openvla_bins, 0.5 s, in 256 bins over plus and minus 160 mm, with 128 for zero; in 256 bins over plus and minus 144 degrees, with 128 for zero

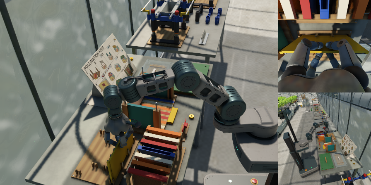R -85 219 1232, 7 78 62, -90 32 -30, 18, tips 0 -19 156, 19 0 157, 0 18 157, -18 0 157. Base. Camera 1061, -7 -78 -62

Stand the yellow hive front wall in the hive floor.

130 82 100 128 128 128 4 128 128 128 128 128 129 128 128 129 127 128 129 128 128 128
